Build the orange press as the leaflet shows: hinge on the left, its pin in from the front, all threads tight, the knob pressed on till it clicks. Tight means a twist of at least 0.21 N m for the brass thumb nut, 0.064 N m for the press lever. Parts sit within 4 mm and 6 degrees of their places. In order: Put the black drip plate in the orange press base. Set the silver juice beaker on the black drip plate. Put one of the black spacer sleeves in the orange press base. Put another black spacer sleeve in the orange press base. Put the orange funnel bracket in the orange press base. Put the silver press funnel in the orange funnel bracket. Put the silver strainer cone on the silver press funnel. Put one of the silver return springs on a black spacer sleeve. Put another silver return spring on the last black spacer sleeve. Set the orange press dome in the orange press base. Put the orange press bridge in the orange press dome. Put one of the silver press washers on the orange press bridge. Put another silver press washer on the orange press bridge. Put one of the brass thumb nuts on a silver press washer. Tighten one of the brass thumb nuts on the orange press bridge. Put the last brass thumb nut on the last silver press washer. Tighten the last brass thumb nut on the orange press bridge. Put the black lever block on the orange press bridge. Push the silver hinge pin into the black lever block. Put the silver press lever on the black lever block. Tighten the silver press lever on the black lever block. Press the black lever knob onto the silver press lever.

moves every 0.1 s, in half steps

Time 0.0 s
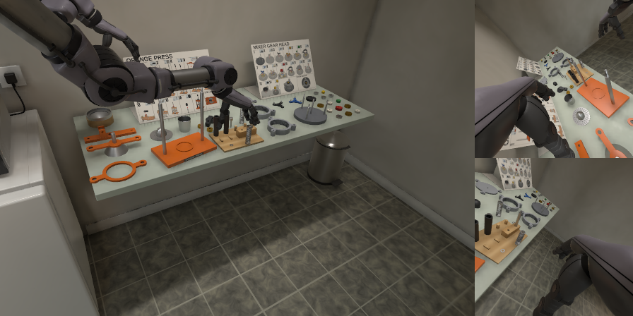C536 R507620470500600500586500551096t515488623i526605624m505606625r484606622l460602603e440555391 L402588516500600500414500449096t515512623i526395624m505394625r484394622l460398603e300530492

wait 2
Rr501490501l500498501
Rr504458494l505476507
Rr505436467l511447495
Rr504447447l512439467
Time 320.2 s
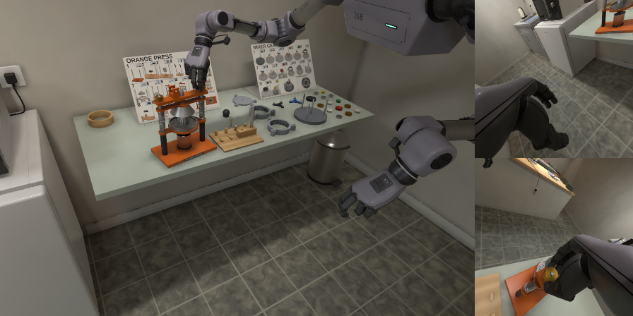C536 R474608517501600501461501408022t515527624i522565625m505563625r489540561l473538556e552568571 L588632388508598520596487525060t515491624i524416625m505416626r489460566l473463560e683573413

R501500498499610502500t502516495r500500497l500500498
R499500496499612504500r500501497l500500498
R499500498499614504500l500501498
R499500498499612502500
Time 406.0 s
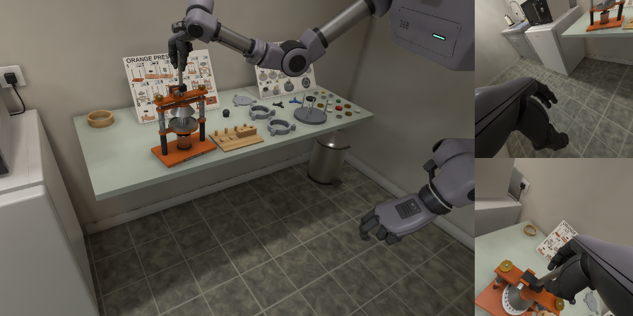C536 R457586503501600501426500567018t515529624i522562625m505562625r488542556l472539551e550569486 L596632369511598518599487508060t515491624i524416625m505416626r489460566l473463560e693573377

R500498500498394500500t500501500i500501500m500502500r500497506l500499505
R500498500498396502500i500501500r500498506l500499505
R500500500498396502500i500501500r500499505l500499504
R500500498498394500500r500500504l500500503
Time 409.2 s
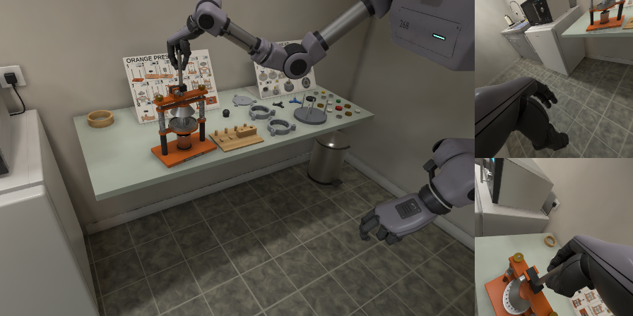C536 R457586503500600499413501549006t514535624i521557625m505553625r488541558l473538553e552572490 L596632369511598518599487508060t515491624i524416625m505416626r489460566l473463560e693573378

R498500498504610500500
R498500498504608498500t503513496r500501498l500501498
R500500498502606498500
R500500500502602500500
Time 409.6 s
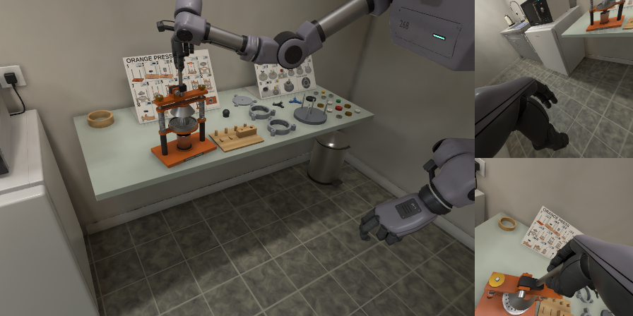C536 R457586503500600499475501597006t514535624i521557625m505553625r488542556l472539551e542559481 L596632369511598518599488508060t515491624i524416625m505416626r489460566l473463560e693573378

R500498500502568500500
R500498500502528498500
hold
R500498500500500500500
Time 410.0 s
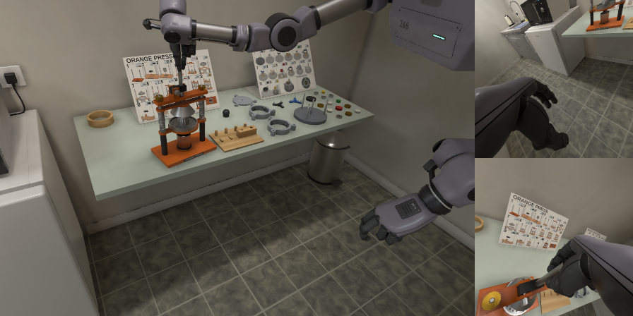C536 R457586503500600500506500600006t515535624i521557625m505553625r488542556l472540551e537548479 L596632369511598518599488508060t515491624i524416625m505416626r489460566l473463560e693573377

hold
hold
Rt502511496i499493497m500497498r500501500l500501500
R500500500500498500500t501505499i500497499m500499499
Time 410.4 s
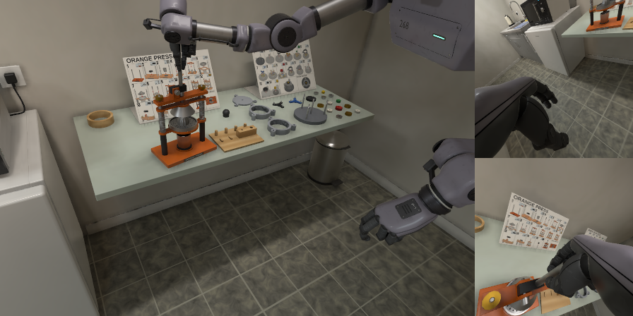C536 R457586503500600500505500600006t515535624i521557625m505554625r488542556l472540551e537549479 L596632369511598518599487508060t515491624i524416625m505416626r489460566l473463560e693573377

Rt500499500i500501500m500501500r500499500l500499500
R500498500500490500500r500499500l500499500
R498500500500454500500t500499500i500501500m500501500
R500502500500416500500t500499500m500501500
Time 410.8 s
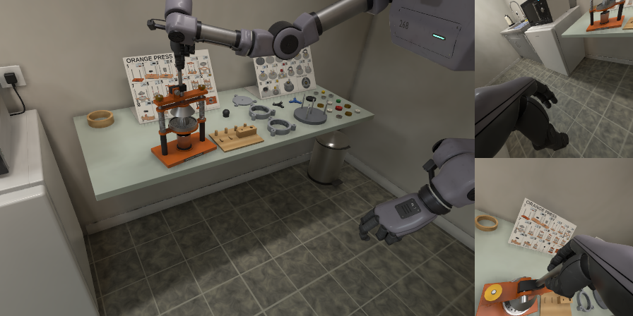C536 R457586503500600500481500598009t515533624i522559626m505555625r488542556l472539551e540554480 L596632369511598518599488508060t515491624i524416625m505416626r489460566l473463560e693573377

R502502500500398500500t500498500i500502500m500503500
R500500500500396500500t500495500i500504500m500505500
R500500500500394500500m500504500
R500500500500394500500t500498500m500504500r500499502l500500502
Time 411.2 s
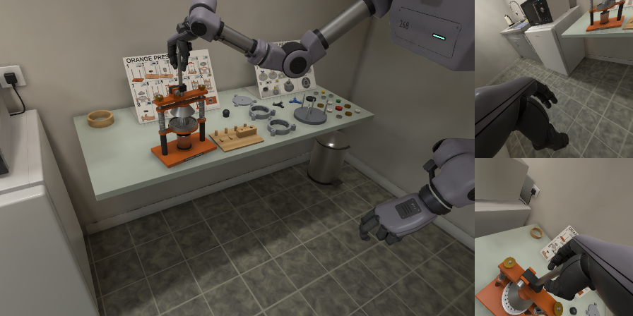C536 R457586503501600501418500557018t515529624i522563625m505560625r488542556l472539551e550570486 L596632369511598518599487508060t515491624i524416625m505416626r489460566l473463560e693573377

R500500500498392500500t500501500m500504500r500499505l500499504
R500498500498394500500r500498506l500499506
R500500500498396500500r500499506l500498505
R500500500498394500500r500500505l500499504
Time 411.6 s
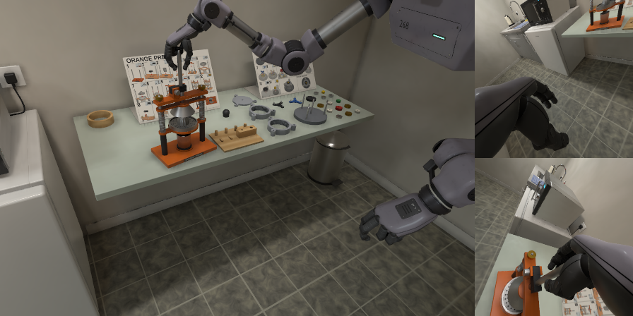C536 R457586503501600502402501481018t515530624i522563626m505563625r489540563l473538557e553573502 L596632369511598518599488508060t515491624i524416625m505416626r489460566l473463560e693573377

R502500500496392500500l500500503
R502500500496394500500r500500502l500500502
R500498502498394498500r500500501
R500498502498400498500r500500501
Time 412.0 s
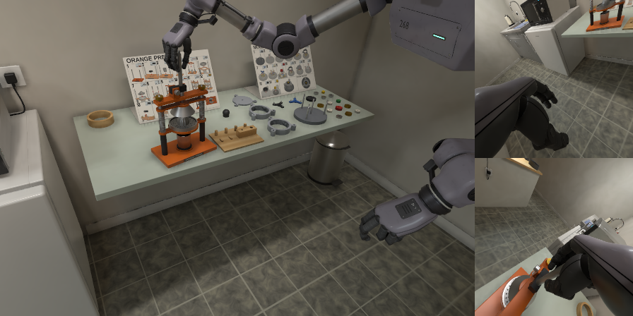C536 R457586503500600502437501423018t515530624i522563626m505563625r489540565l473537559e546562513 L596632369511598518599488508060t515491624i524416625m505416626r489460566l473463560e693573377

R500496500496426500500
R502498500496454500500
R502500500498478498500
hold
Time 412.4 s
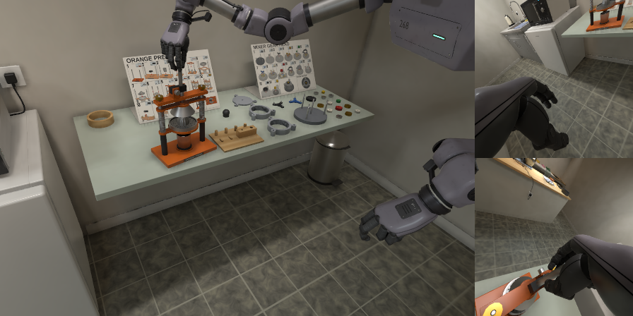C536 R458586503500600500472500404018t515530624i522563626m505563625r489540566l473537560e539551512 L596632369511598518599488508060t515491624i524416625m505416626r489460566l473463560e693573377

hold
hold
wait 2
R498502500
hold
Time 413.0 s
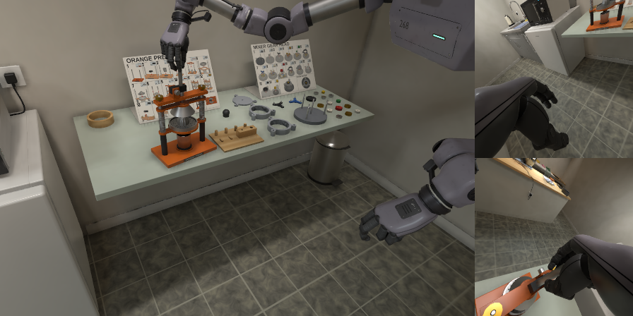C536 R457586503501600500471500404018t515530624i522563626m505563625r489540566l473537560e538550512 L596632369511598518599488508060t515491624i524416625m505416626r489460566l473463560e693573377

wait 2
Rt500501500i500498500m500499500
R500500500500502500500t500505500i499494500m500496500
hold
R500502500500504500500i499494499m500496500
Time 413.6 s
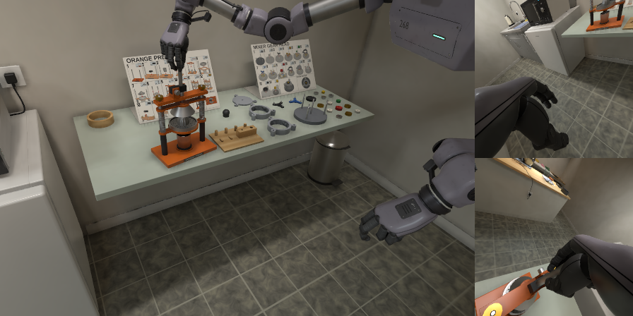C536 R457586503500600500470500405011t515533624i521558626m505560625r489540566l473537560e538551511 L596632369511598518599487508060t515491624i524416625m505416626r489460566l473463560e693573377

Rt500499500i499494499m500496500
R500500500500502500500i500499500m500496500
R500500500500502500500m500496500
R500500500502510500500m500495500
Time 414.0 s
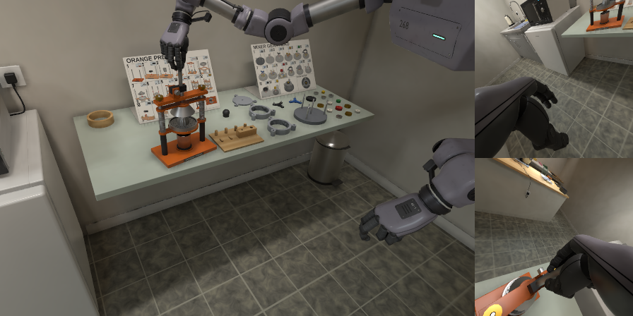C536 R457586503500600500468500405010t514532624i521557626m505556625r489540566l473537560e539551512 L596632369511598518599488508060t515491624i524416625m505416626r489460566l473463560e693573377

R500502500502548500500t501502500i500498500m500500499
R500502500500588500500t501507499i500496499m500498499r500500499l500500499
R502502500500606500500t501512497i499493498m500498498r500500497l500500497
R500500500500608502500t501513496i499493497m500495498
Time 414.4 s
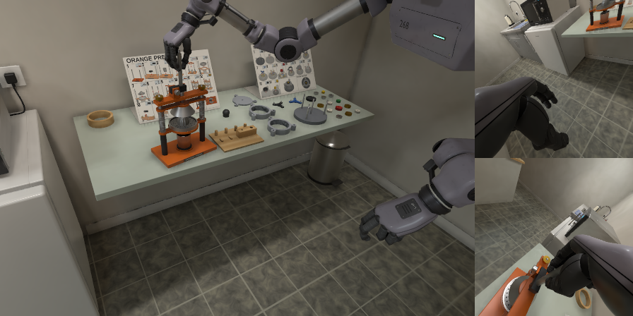C536 R457586503501600501418501443007t514534624i521556626m505556625r489540564l473537558e548565512 L596632369511598518599487508060t515491624i524416625m505416626r489460566l473463560e693573377

R500500500500610502500t502513496i499492497m500494497r500500497
R500500500500610502500r500500497l500500498
R498500500502612500500m500494497l500500498
R498500500502610500500r500500497l500500498
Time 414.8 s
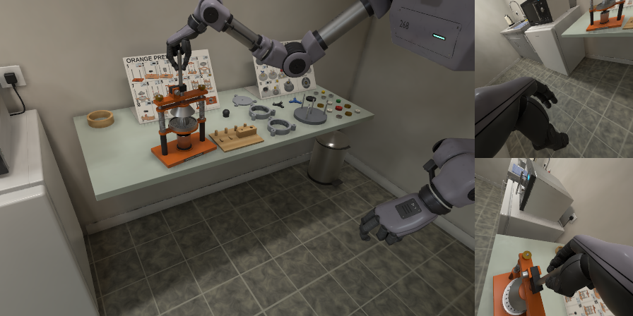C536 R457586503501600499402501521006t514534624i521556626m505555625r489540561l473537555e553573499 L596632369511598518599487508060t515491624i524416625m505416626r489460566l473463560e693573378

R498500500502610500500r500501497l500500498
R500500500502610500500
R500500500502612498500t502513496r500501497l500501498
R500500498502610498500
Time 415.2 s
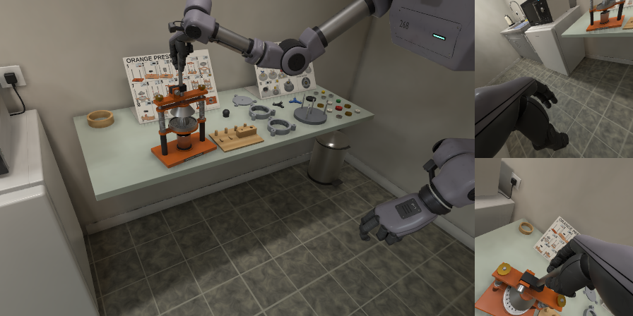C536 R457586503500600499448501585006t514534624i521556626m505555624r488541557l473538553e548567484 L596632369511598518599488508060t515491624i524416625m505416626r489460566l473463560e693573378

R500498500504604498500
R500498500502598498500m500495498r500501499l500501499
R500498500502566498500
R500498500502528500500
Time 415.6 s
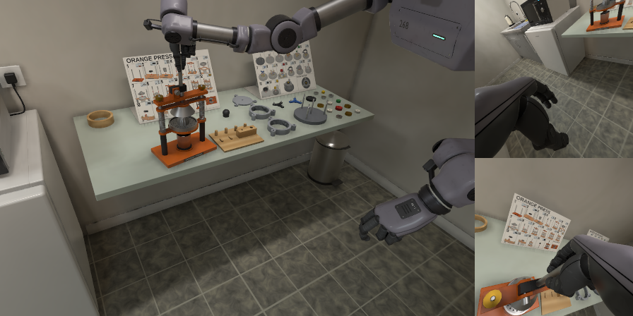C536 R457586503500600500504500600006t514534624i521556626m505555625r488542556l473539552e537550479 L596632369511598518599488508060t515491624i524416625m505416626r489460566l473463560e693573377

Rl500501499
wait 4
R500498500
hold
hold
Rt502508497i500495498m500497498
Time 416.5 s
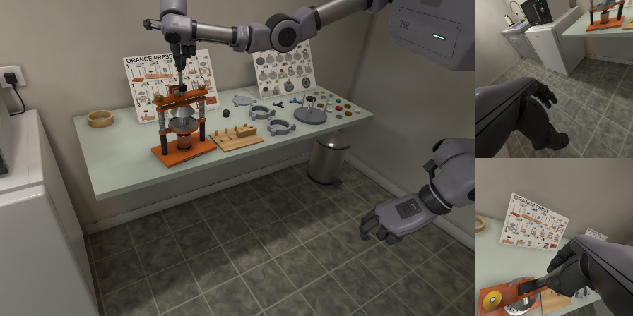C536 R457586503500600500505500600006t514534624i521556626m505555625r488542556l472540551e537549479 L596632369511598518599487508060t515491624i524416625m505416626r489460566l473463560e693573377

R500498500500498500500t500502500i500499500m500499500
Rt500499500i500501500m500501500
R500498500500490500500
R500498500500454498500t500499500i500501500m500501500
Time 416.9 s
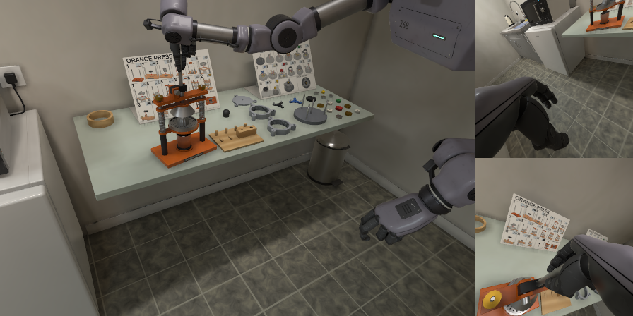C536 R457586503500600500501500600010t514532625i521557626m505556625r488542556l472540551e538550479 L596632369511598518599488508060t515491624i524416625m505416626r489460566l473463560e693573377

R500500500500416498500i500501500m500501500
R502502500500400500500t500496500i500504500m500504500
R500502500500396500500t500496500i501507500m500507500r500499504l500499503
R500500500500394500500t501497500i501505500r500499505l500499504
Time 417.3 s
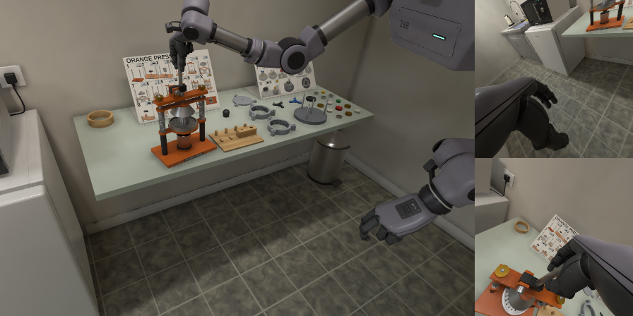C536 R457586503501600500437500578016t514530625i522561626m505560625r488542557l472540551e548567484 L596632369511598518599487508060t515491624i524416625m505416626r489460566l473463560e693573377

R500500500498394500500t501500500r500499505l500499504
R500500500498394500500r500499505l500499505
R500500500498392500500r500499505l500499504
R500500500498394500500l500499504
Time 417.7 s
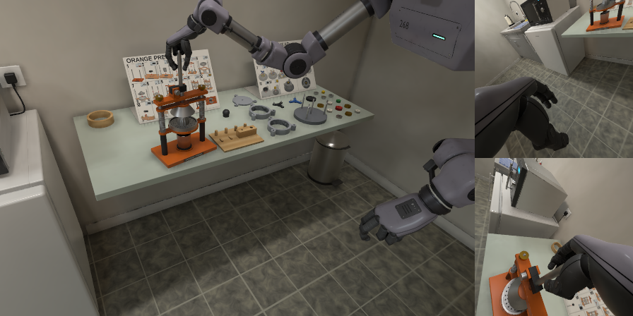C536 R457586503501600501401501511020t515529625i522564626m505564625r489540564l473538558e553573498 L596632369511598518599487508060t515491624i524416625m505416626r489460566l473463560e693573377

R502500500498394500500
R502500500496394500500r500500501
R500500500496392498500
R500498502496394498500
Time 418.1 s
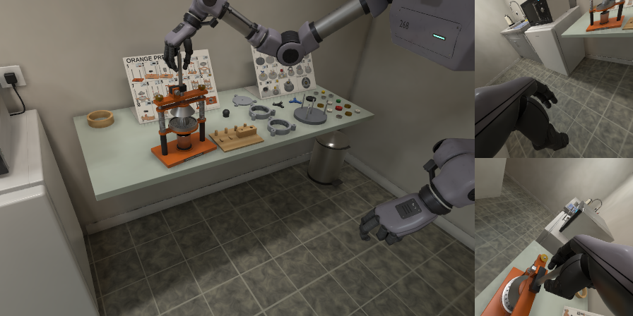C536 R457586503500600502423501436019t515530625i522564626m505564625r489540566l473538560e549566512 L596632369511598518599488508060t515491624i524416625m505416626r489460566l473463560e693573377

R500498502496400500500
R502498502496426500500
R502498500498454498500
R502500498500478498500
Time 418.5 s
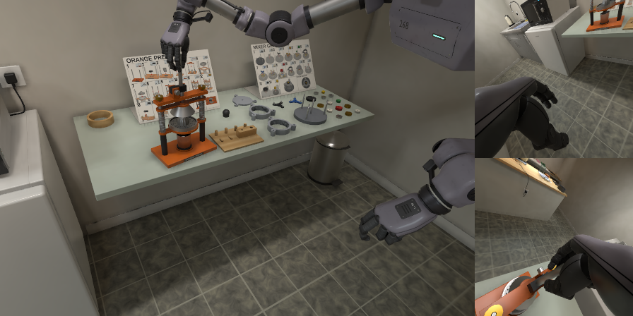C536 R458586503500600500469500405019t515530625i522564626m505564625r489540566l473538560e539552512 L596632369511598518599488508060t515491624i524416625m505416626r489460566l473463560e693573377

hold
hold
hold
R498500500500502500500t500502500i500496500m500498500
Rt500506500i499493500m500495500
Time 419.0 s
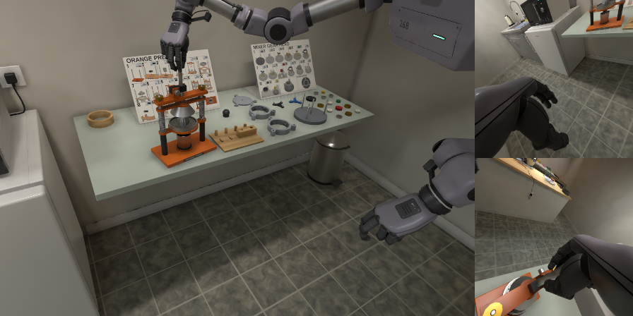C536 R457586503500600500471500404019t515530625i522563626m505564625r489540566l473538560e538551511 L596632369511598518599488508060t515491624i524416625m505416626r489460566l473463560e693573377

R500500500500504500500
Rt500505500i499493499m500495500
R500500500500504500500t500500499i499493499m500495500
Ri500498499m500495500
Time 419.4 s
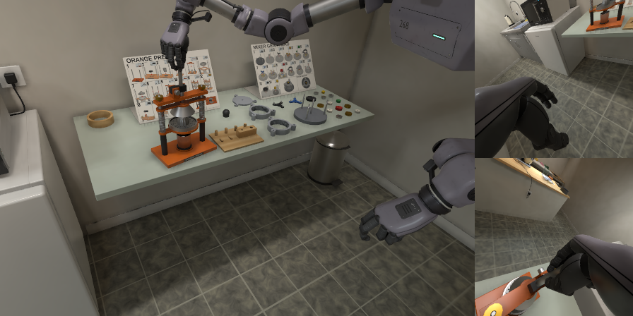C536 R457586503500600500469500405009t515533625i521557626m505557625r489540566l473538560e539552512 L596632369511598518599488508060t515491624i524416625m505416626r489460566l473463560e693573377

R500502500500502500500m500495500
R500502502500510500500t501502499i500497499m500500499
R500502502500548500500t501508499i500494499m500498499r500500499l500500499
R500502500500588500500t501512497i499492498m500496497r500500497l500500497
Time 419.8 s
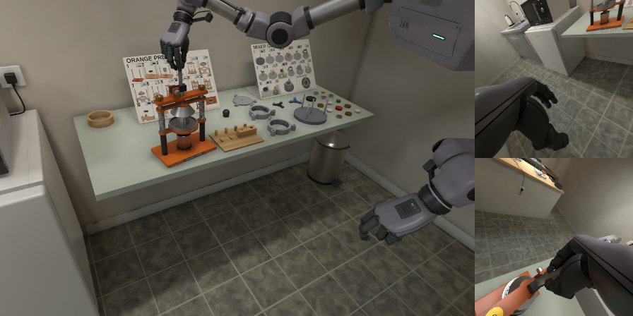C536 R457586503500600501455501411009t515532624i521555626m505556625r489540566l473538560e542556513 L595632369511598518599488508060t515491624i524416625m505416626r489460566l473463560e693573377

R502502498500606500500t501513497
R500502498500608500500t502513496i499493497m500494497r500500497
R500500500500610502500t503514496i499492497r500500497l500500498
R500500500502612502500m500493497l500500498
